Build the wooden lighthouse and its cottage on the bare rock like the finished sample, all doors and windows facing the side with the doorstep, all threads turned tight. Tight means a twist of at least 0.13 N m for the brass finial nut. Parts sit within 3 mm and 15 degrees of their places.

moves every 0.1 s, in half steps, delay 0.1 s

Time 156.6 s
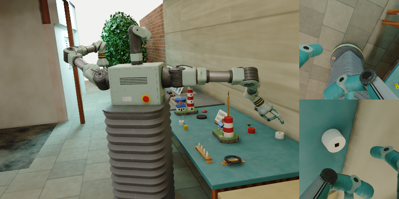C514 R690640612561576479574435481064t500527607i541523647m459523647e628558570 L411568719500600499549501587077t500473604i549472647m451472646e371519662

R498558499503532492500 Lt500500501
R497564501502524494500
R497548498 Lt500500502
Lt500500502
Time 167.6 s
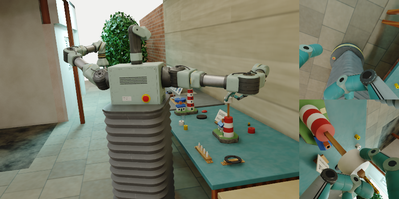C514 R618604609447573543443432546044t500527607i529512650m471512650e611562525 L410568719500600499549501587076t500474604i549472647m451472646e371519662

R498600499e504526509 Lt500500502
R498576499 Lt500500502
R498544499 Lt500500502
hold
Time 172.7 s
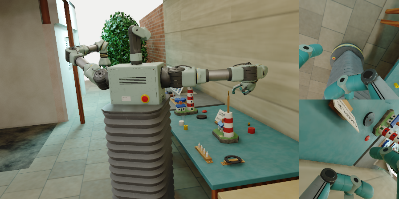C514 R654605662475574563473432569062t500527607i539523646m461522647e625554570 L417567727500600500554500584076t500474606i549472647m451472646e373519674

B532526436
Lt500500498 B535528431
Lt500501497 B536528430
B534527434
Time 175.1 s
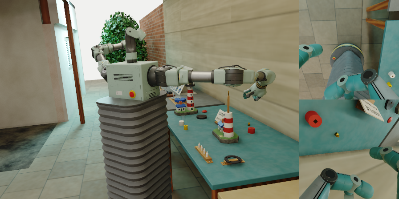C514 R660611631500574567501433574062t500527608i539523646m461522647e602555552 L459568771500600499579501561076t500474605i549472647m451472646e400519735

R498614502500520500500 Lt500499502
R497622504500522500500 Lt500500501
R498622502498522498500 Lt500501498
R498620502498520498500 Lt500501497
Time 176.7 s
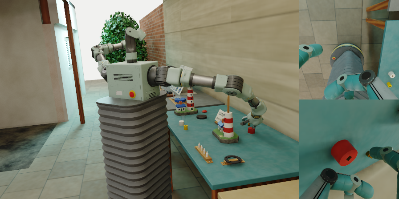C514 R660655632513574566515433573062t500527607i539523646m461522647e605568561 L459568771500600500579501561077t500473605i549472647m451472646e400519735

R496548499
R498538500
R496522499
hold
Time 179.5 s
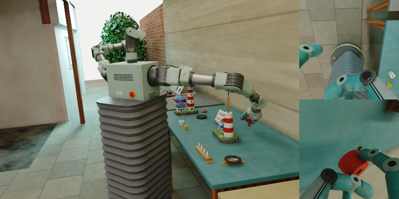C514 R657633631509574566510433574041t500527607i527512649m473512650e602560553 L459568771500600500579501561076t500474604i549472647m451472646e400519735

R457352477500474500500
R454354474500472500500 Lt500500501
R452356474500470500500
R446358473500470500500 Lt500500502
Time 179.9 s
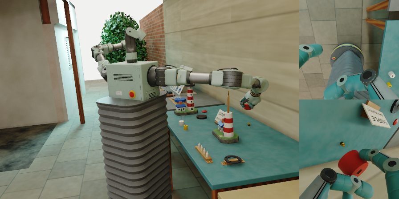C514 R651611627500574567500433574041t500527608i527512649m473512650e597556543 L459568771500600500579501561076t500473604i549472647m451472646e400519735

R440360470500470500500 Lt500500502
R432364467500470500500e483498477 Lt500500502
R427368462500470502500e485502481
R418378458500470502500e485506481 Lt500500498e506502503
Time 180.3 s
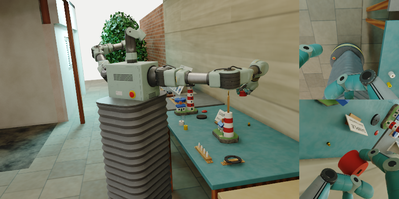C514 R640588621489575566487433573041t500527607i527512649m473512650e593555537 L459568771500600499579501561076t500474607i549472647m451472646e400519735

R406390452500468502500 Lt500500497
R401414451500470500500
R402446452500472500500
R419482461502478502500
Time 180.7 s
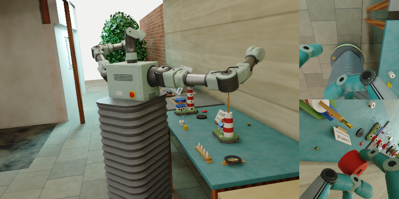C514 R624573612479575563475434571041t500527608i527512649m473512650e588556531 L459568771500600499579501561076t500473604i549472647m451472646e400519735

R444520473502486502500 Lt500500501
R468538485502492502500
R485532493 Lt500500501
Lt500500502
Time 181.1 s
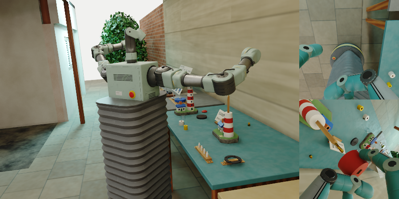C514 R617578609474574562471433568041t500527607i527512649m473512650e583558527 L459568771500600500579501561077t500473605i549472647m451472646e400519735

Lt500500502
Lt500500502
hold
R498502498 Lt500500498
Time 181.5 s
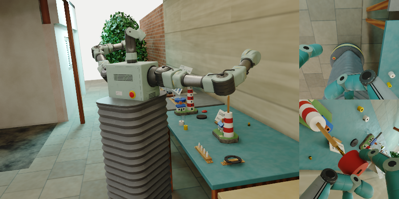C514 R616578609474574562471433568041t500527608i527512649m473512650e583558527 L459568771500600499579501561077t500473607i549472647m451472646e400519735

R498518498502500502500 Lt500500497
R498532498e498512500
R498542498
R498544498
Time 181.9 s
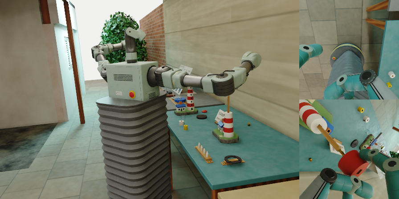C514 R617583609473573562472432568041t500527608i527512649m473512650e582559526 L459568771500600500579501561077t500473604i549472647m451472646e400519735

R498544500
R498550500 Lt500500501
R498558500
R498578498 Lt500500502
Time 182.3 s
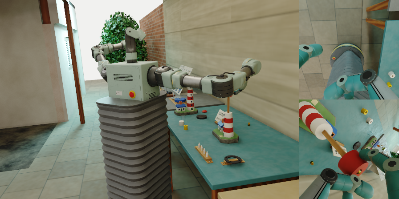C514 R617594609473573562472432568041t500527607i527511649m473512650e581560525 L459568771500600500579501561077t500473605i549472647m451472646e400519735

R498602498e494516497 Lt500500502
R498612498 Lt500500502
R498598498
R496570497 Lt500500498
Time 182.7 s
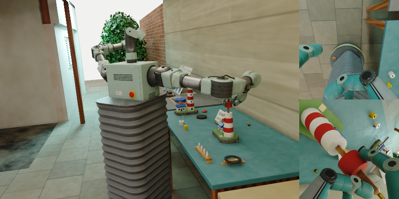C514 R617610609473573562472432568041t500527608i527511649m473512650e580562525 L459568771500600500579501561077t500473607i549472647m451472646e400519735

R496536499 Lt500501497
hold
hold
hold
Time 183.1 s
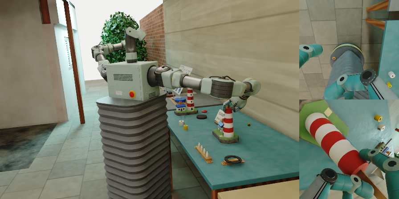C514 R617615609473573562472432568041t500527607i527511649m473512650e581562525 L459568771500600500579501561076t500474604i549472647m451472646e400519735

hold
Ri512507500m488507500
Ri513507500m487507500 Lt500499501
Ri513507500m487507500
Ri507505499m493505499 Lt500499502
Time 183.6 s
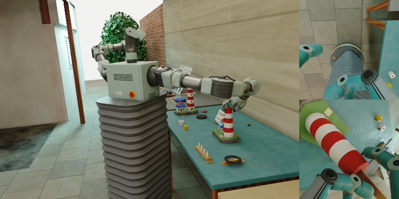C514 R617615609473573562472432568057t500527608i538517650m462518650e581562525 L459568771500600500579501561076t500474605i549472647m451472646e400519735

Ri500503498m500503498 Lt500500501
Ri497502498m503501498 Lt500501498
Ri496501498m503500498
Rm502500499
Lt500500499
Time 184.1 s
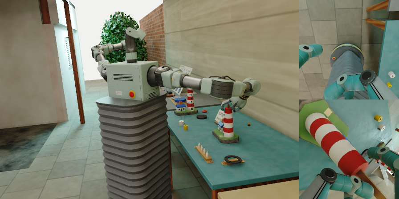C514 R617615609473573562472432568057t500527608i536520647m464520647e581562525 L459568771500600500579501561076t500474603i549472647m451472646e400519735

hold
hold
R508480475 Lt500500501
R518462450
R531444422 Lt500500502
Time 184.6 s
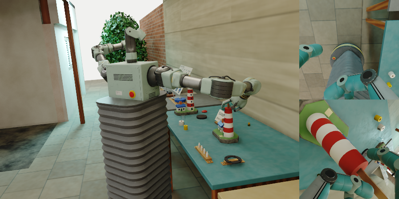C514 R619612604473573562472432568057t500527607i536521647m464520647e580562524 L459568771500600499579501561076t500474604i549472647m451472646e400519735

R535436410m500500499e486492488
R535436408 Lt500499502
R532442418 Lt500499502
R519460446
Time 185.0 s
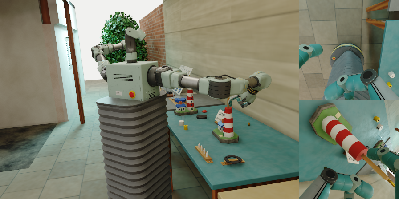C514 R625602590473573563472432568056t500527608i536521647m464520646e577560522 L459568771500600500579501561077t500473606i549472647m451472646e400519735

R508478473 Lt500501498
Lt500501497
hold
hold
Rt500488516i490494500m510495500
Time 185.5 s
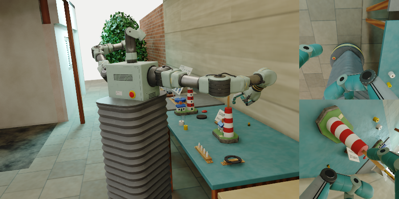C514 R626600587473573562472432568057t500527608i536521647m464520646e577559522 L459568771500600499579501561076t500474604i549472647m451472646e400519735

Rt500454536i497498500m503499500
Rt500433535i506504500m494504500 Lt500500501
Rt500440522i517510500m483510500
Rt500455507i522513500m478513500 Lt500500501
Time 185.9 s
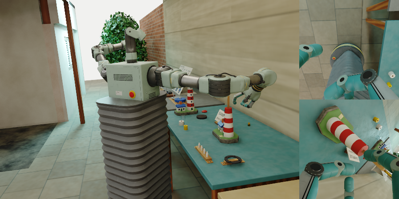C514 R626600587473573562472432568054t500475644i535520647m465520647e577559522 L459568771500600500579501561076t500474604i549472647m451472646e400519735

Rt500465501i524514499m479512500 Lt500500501
Rt500465499i520512500m477514500 Lt500499502
Rt500474499i516509500m482510500
Rt500487499 Lt500500498
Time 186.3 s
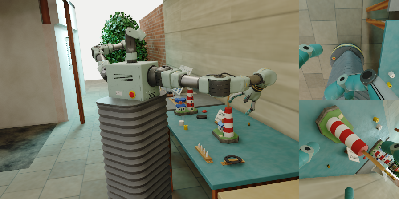C514 R626600587473573562472432568129t500427648i562536647m437537647e577559522 L459568771500600500579501561076t500473606i549472647m451472646e400519735

Rt500496499i507503499m495502499
Rt500499500
Rt500498500m499501500
Rt500499500i501501500
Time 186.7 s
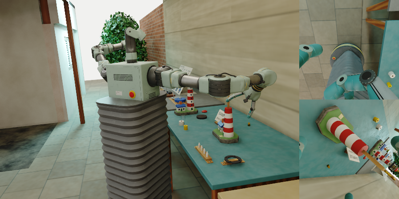C514 R626600587473573562472432568142t500418647i571540646m429541646e577559522 L459568771500600500579501561076t500474604i549472647m451472646e400519735

R492480509498494500500t500512500i492496500m508496500
R482452523496486497500i489494500m511494500 Lt500500501
R471420542493476495500t500511500i490494500
R460400558489468494500t500507499i491495499m509495499 Lt500500501
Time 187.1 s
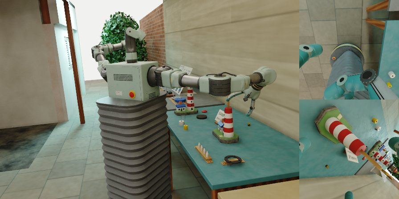C514 R624594590470575559467434567125t500430647i561535647m439535647e579557523 L459568771500600500579501561076t500474604i549472647m451472646e400519735

R452394571487464492500t500506500i490494500m510494500 Lt500500501
R446398580487462492500t500505500i490494500m510494500 Lt500500502
R439408587487460490500t500506500i489494500m511494500 Lt500500502
R434420595487460490500t500507500i490494500m510494500
